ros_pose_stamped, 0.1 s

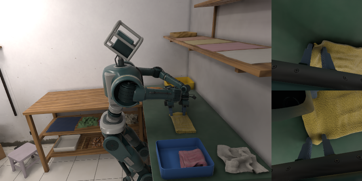R 393 126 19, 7 -12 -99, -12 -99 11, 27. L 494 114 17, -9 -11 -99, -10 -99 11, 24. Base. Camera 40 -1087 723, 6 93 -36, 99 -9 -7
right_pose: {position: {x: 0.3928, y: 0.1259, z: 0.0189}, orientation: {x: 0.996, y: -0.059, z: 0.039, w: 0.056}}
right_gripper: {position: 0.0268}
left_pose: {position: {x: 0.4937, y: 0.1141, z: 0.0165}, orientation: {x: 0.996, y: -0.055, z: -0.042, w: 0.055}}
left_gripper: {position: 0.0238}
base: {forward: 0.0000, left: 0.0000, turn_left: 0.000}

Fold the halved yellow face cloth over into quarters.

right_pose: {position: {x: 0.3934, y: 0.1246, z: 0.0170}, orientation: {x: 0.996, y: -0.059, z: 0.039, w: 0.056}}
right_gripper: {position: 0.0234}
left_pose: {position: {x: 0.4929, y: 0.1136, z: 0.0125}, orientation: {x: 0.996, y: -0.054, z: -0.046, w: 0.049}}
left_gripper: {position: 0.0215}
